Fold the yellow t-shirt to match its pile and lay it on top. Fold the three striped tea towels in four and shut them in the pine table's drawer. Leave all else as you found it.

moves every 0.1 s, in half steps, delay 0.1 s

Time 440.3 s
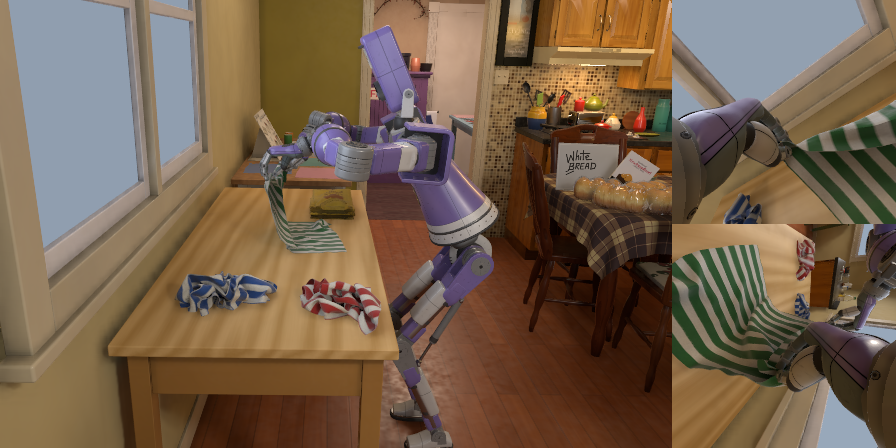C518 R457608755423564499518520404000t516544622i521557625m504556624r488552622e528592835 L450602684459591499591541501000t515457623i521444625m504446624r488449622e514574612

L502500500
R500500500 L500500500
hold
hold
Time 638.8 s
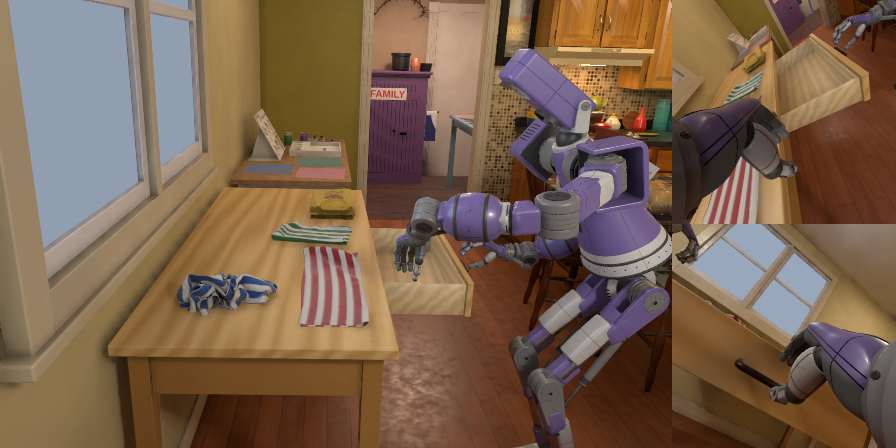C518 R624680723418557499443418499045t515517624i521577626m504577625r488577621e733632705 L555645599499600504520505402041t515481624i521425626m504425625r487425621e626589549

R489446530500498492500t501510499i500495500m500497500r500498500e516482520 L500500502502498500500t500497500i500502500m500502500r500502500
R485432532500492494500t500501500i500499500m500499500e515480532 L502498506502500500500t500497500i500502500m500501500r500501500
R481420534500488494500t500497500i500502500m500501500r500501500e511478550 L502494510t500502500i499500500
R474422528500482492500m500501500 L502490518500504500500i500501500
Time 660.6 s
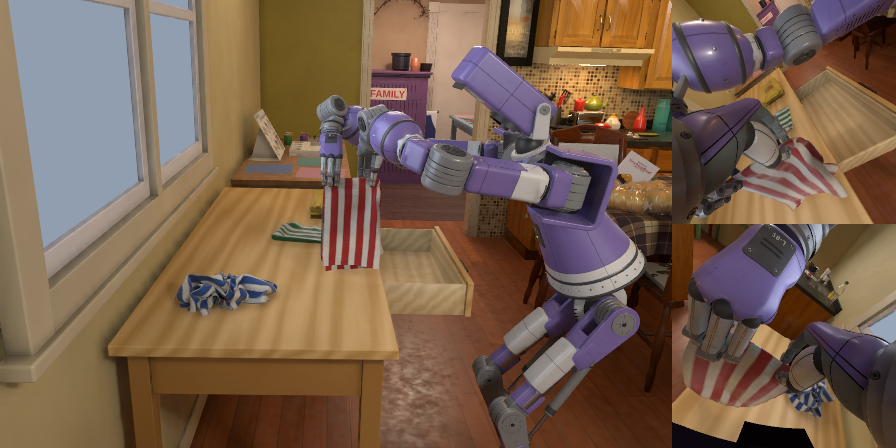C518 R503594640500600495498495400002t516542622i521558625m504559624r487556622e561579690 L530594640500600505505505400001t516456622i520440624m504441624r487443621e564565552

B488468500
B488466500
B487464500
B486463500
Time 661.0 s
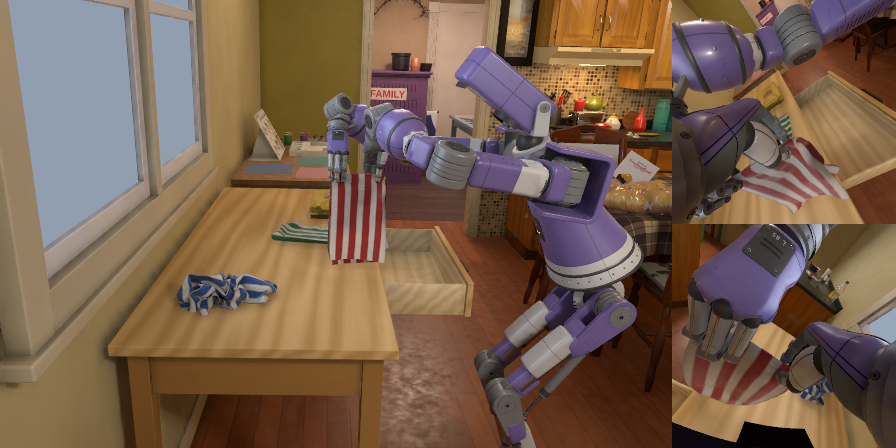C518 R508594654500600495498495400002t516542622i521558625m504559624r487556622e566579704 L535594654500600504505504400001t516456622i520440624m504441624r487443621e568565566

B485461500
B484459500
B484459500
B484459500
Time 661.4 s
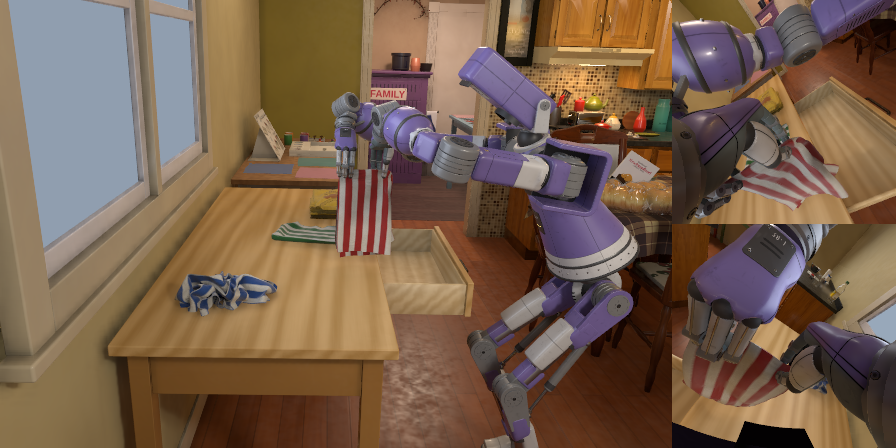C518 R514594671500600495498495400002t516542622i521558625m504559624r487556622e572579721 L541594671500600504505504400001t516456622i520440624m504441624r487443621e575565583

L500500500 B485458500
B485458500
B485459500
B485460500
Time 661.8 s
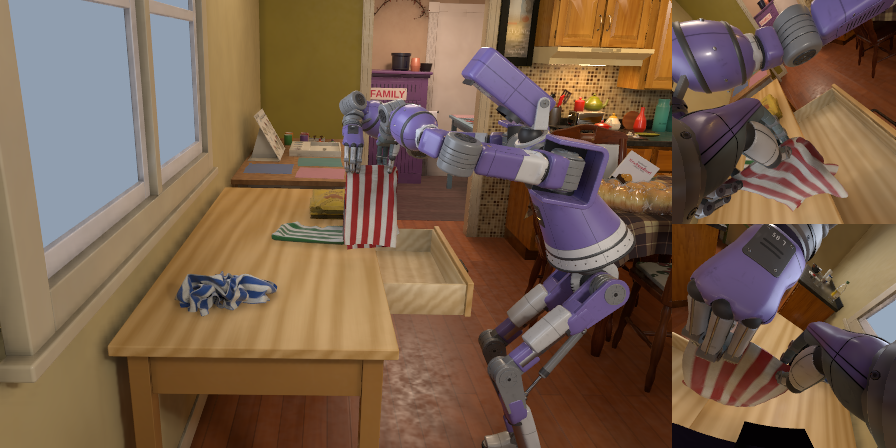C518 R519594686500600495498495400002t516542622i521558625m504559624r487556622e576579734 L546594687500600504505504400001t516456622i520440624m504441624r487443621e579565596

B484460500
B485461500
B485462500
B487463500
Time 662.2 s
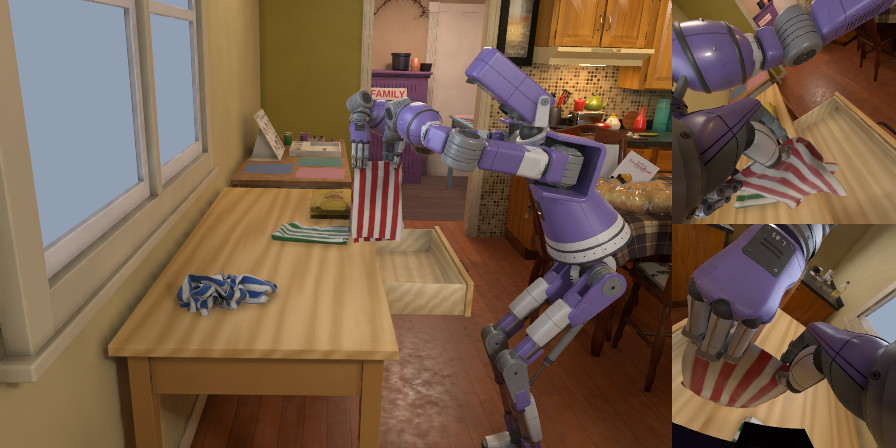C518 R526594704500600495498495400002t516542622i521558625m504559624r487556622e584579755 L553594705500600504505504400001t516456622i520440624m504441624r487443621e587565617

B487465500
B488467500
B488469500
B489472500
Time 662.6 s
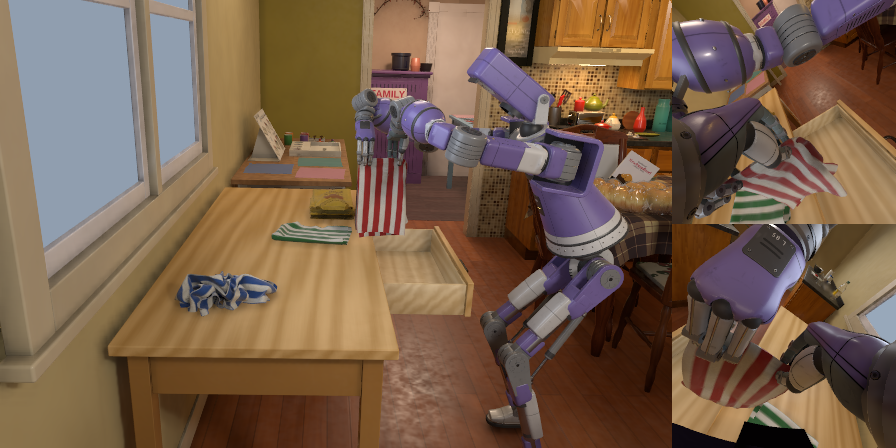C518 R531594718500600495498495400002t516542622i521558625m504559624r487556622e589579768 L558594719500600504505504400001t516456622i520440624m504441624r487443621e591565630

B490474500
B492477500
B493480500
B494484500
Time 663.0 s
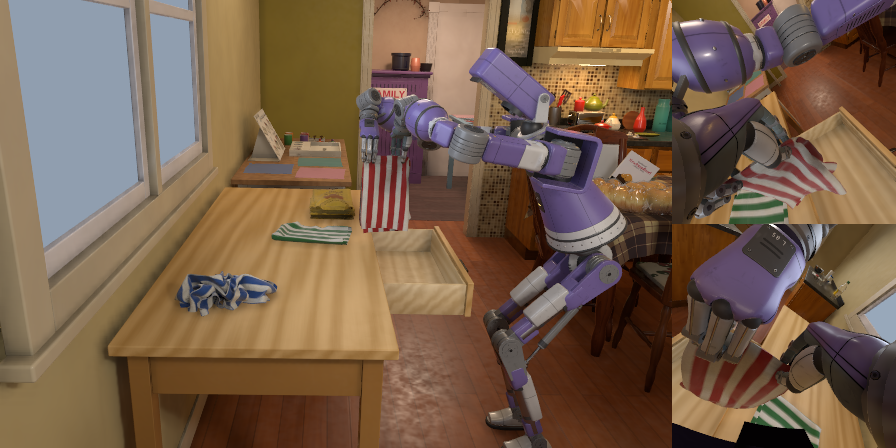C518 R534594728500600495498495400002t516542622i521558625m504559624r487556622e592579778 L561594729500600504505504400001t516456622i520440624m504441624r487443621e595565640

B494486500
B496489500
B497493500
B498496500
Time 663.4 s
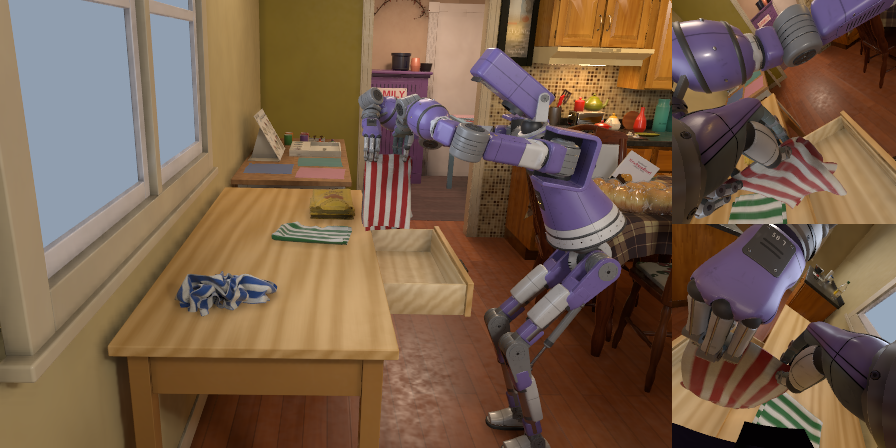C518 R536594733500600495498495400002t516542622i521558625m504559624r487556622e594579783 L563594733500600504505504400001t516456622i520440624m504441624r487443621e597565645

hold
hold
hold
hold
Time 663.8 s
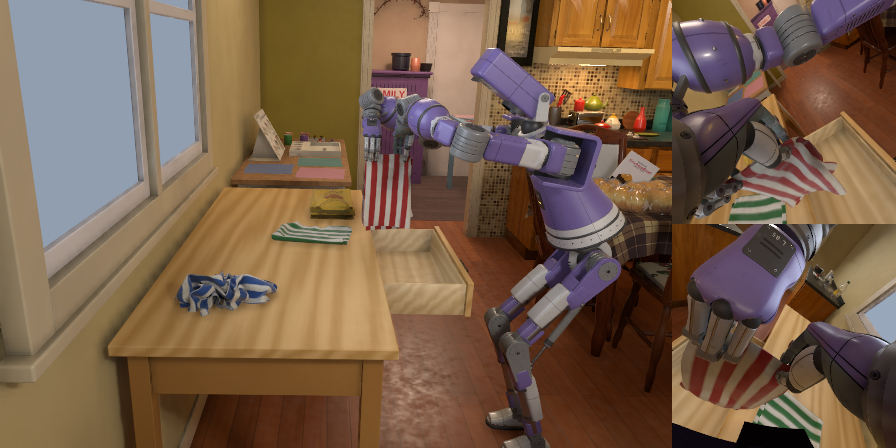C518 R536594733500600495498495400002t516542622i521558625m504559624r487556622e594579783 L563594733500600504505504400001t516456622i520440624m504441624r487443621e597565645

hold
hold
hold
R502500502 L502500502
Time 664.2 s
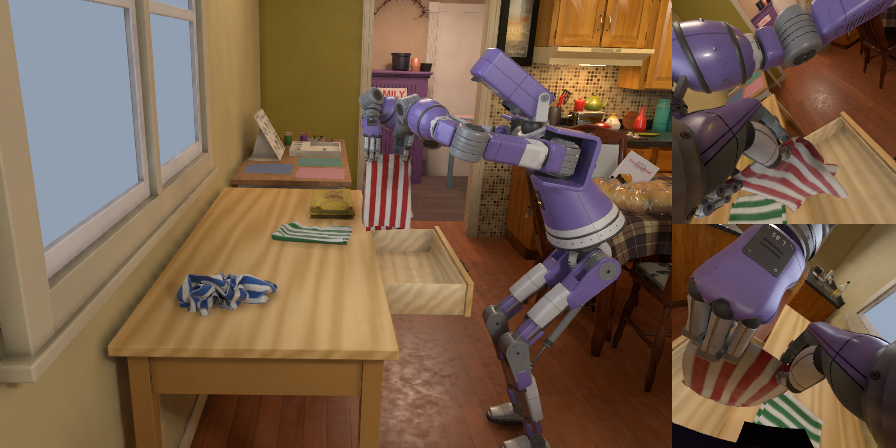C518 R536594733500600495498495400002t516542622i521558625m504559624r487556622e594579783 L563594733500600504505504400001t516456622i520440624m504441624r487443621e597565645

R510502508502500500500 L510502508
R522506516504500500500 L522504516502500500500
R534510529508500500500 L536510529504500500500
R543514537510500500500 L543514537504500500500
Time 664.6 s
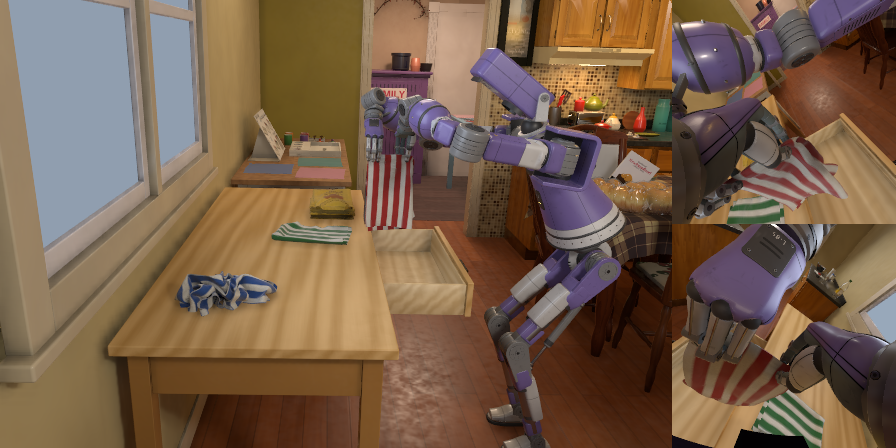C518 R539595735499600497498497400002t516542622i521558625m504559624r487556622e595581786 L566595736500600505505505400001t516456622i520440624m504441624r487443621e597565645

R545520541510500498500 L547520543504500500500
R545524543510500498500 L545522545504500500500
R541528545512500498500 L541526545506500500500
R535530545512498498500 L535530545506500500500e496504516
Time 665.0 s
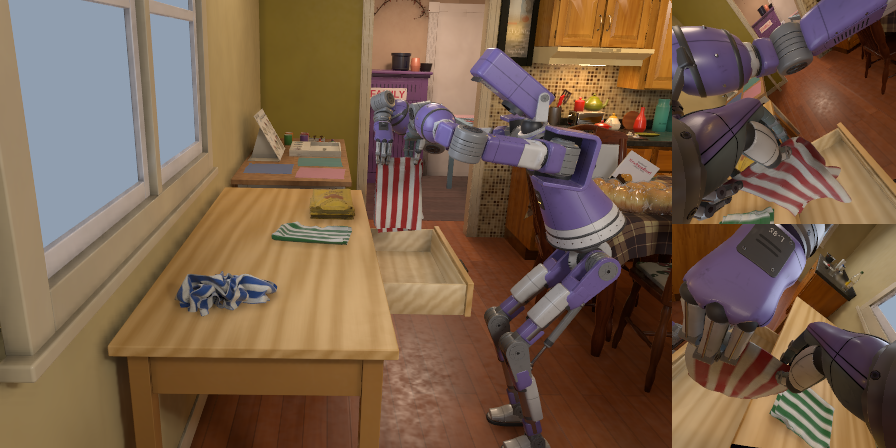C518 R549600745499600506498506400002t516542622i521558625m504559624r487556622e601587798 L576600746500600509505509400001t516456622i520440624m504441624r487443621e596567648

R531534545512498498500 L531534547506500500500
R527536546512500500500 L527536546508500500500
R523540546510500500500 L523540546510500500500
R519544544510500500500 L521544544510500500500
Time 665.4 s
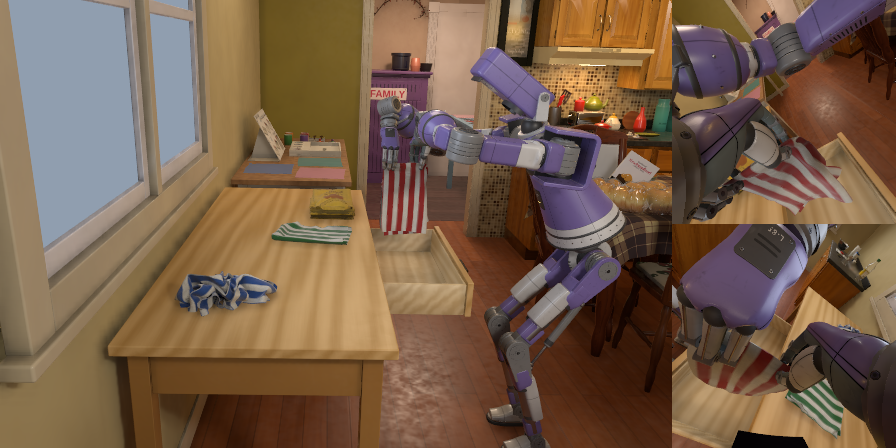C518 R555607755499599514498514401002t516542622i521558625m504559624r487556622e606591806 L582607756500599514505514401001t516456622i520440624m504441624r487443621e595570652

R515546540508500500500 L517546542510500500500
R513550540510500498500 L513550538510500500500
R509554536510500498500r500499499 L509554534510500500500e496532520
R506556528510500500500e520514520 L506556528510500500500e498532514
